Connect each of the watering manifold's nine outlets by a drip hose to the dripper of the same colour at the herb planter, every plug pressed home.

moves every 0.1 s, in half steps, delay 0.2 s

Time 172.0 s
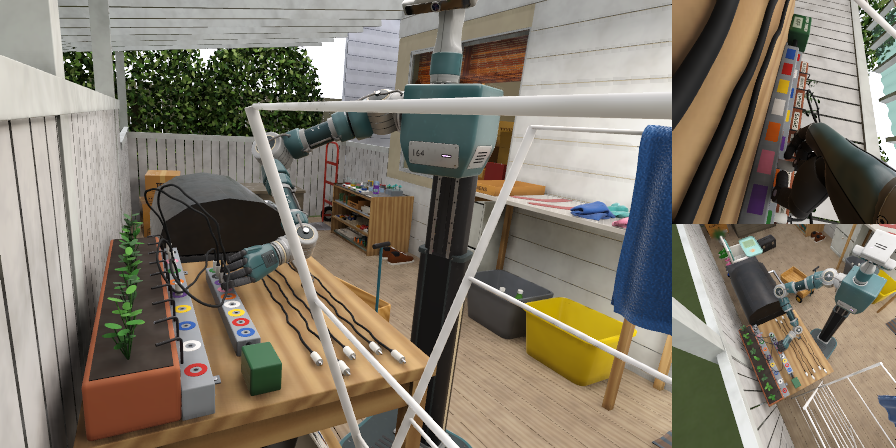C514 R443591468409542493501485401011t518528607i518566607m506544574r490540565l478539557e457524555

R551418491t499501500l501500501e492478500
R536408511502500499500e490466523
R523414531503496497500l501500501e489452544
R506438546513488493500e492438572
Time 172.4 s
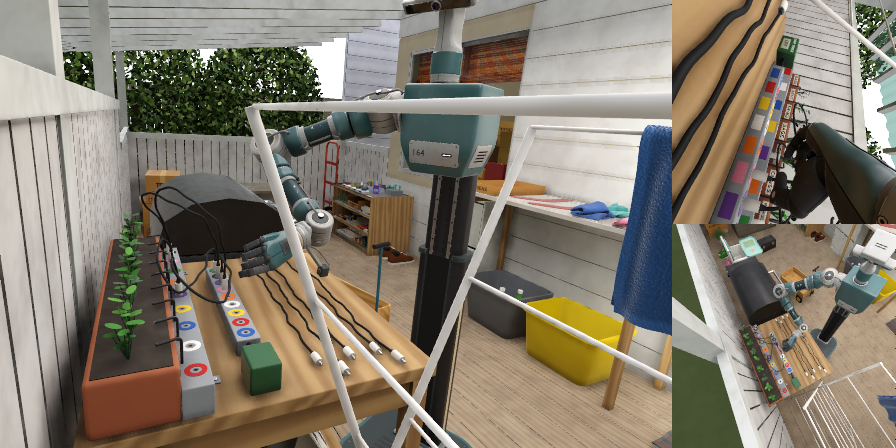C514 R454578465409541492502486401011t518529606i518565608m506543574r490540566l478540559e456519555

R495464551522480488500
R490480550526476487500
R492488548526474487500
R491494546526474487500
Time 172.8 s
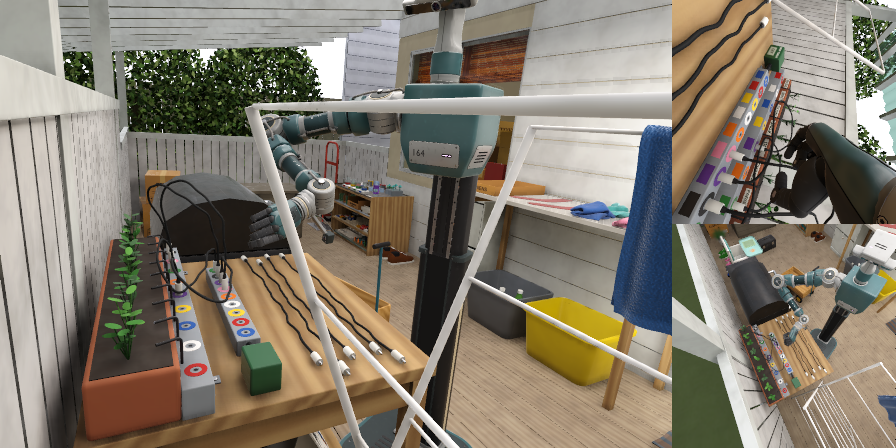C514 R454567475413548488512497401010t517529607i518565608m506543574r490540566l479540559e456506572

R491496544525476485500
R490498542525476485500
R490498540525476485500
R489500538525476485500
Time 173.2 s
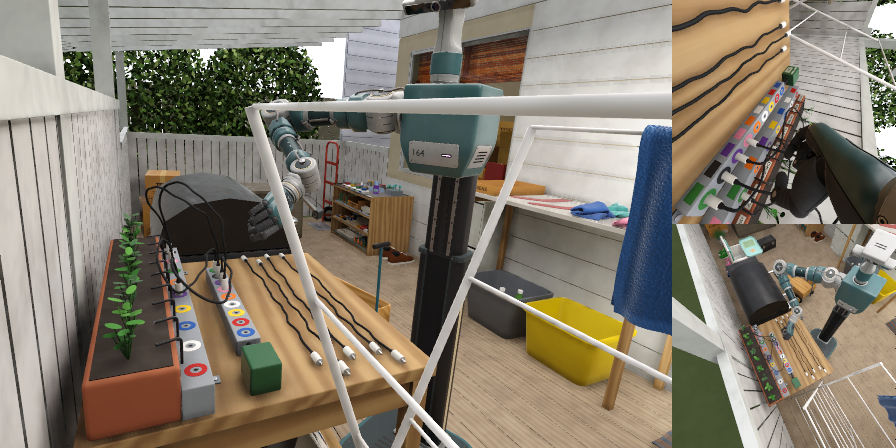C514 R452566484421559483530514406010t517529607i518565608m506543574r490540566l479540559e461496587

R491500537525476485500
R493500537526474487500
R493500537526474487500
R493500535525474485500
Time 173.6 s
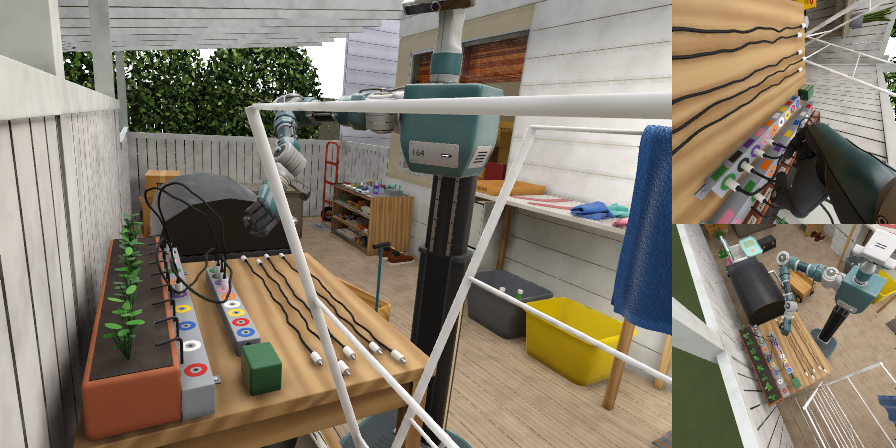C514 R450566493431570482548526416010t517529607i518565608m506543574r490540566l479540559e466493596

R495502535527476485500
R497504534527476485500
R498506533525474485500
R498506533525474485500
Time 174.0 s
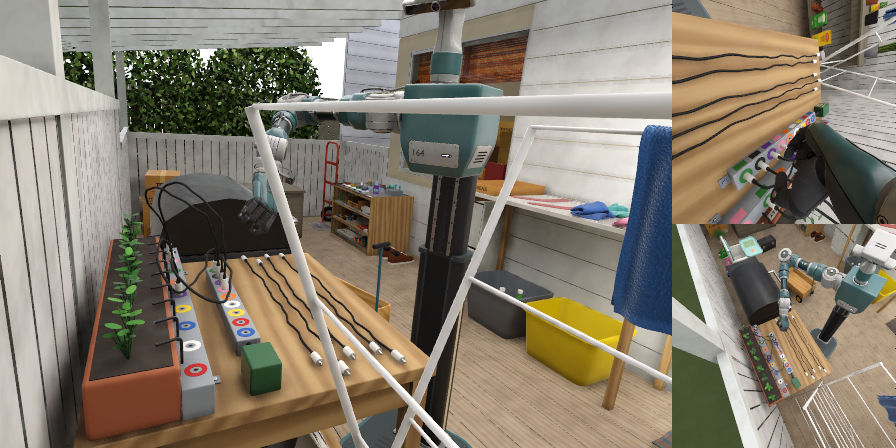C514 R448567500441579485565535432010t517529607i518565608m506543574r490540566l479540559e468492598

R501508535526474487500
R500510533526474487500
R500512533527476487500
R500514533527476487500
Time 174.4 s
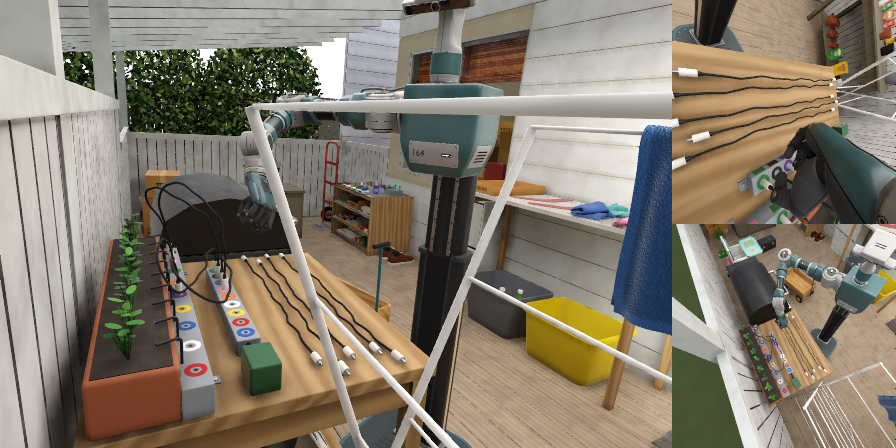C514 R447569508452587489580538453010t517529607i518565608m506543574r490540566l479540559e466492596

R503514534526476487500
R505516534526476487500
R507518533527476487500
R508522531527476485500
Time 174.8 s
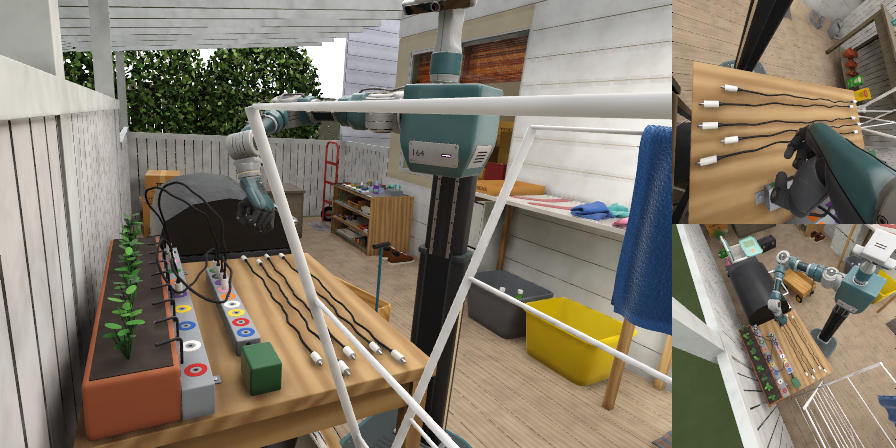C514 R447572515462593499590536475010t517529607i518565608m506543574r490540566l479540559e463493591

R508524529525476485500
R510526529526474487500e480506464
R511528528526474487500e479502458
R513530527526476487500e481506458
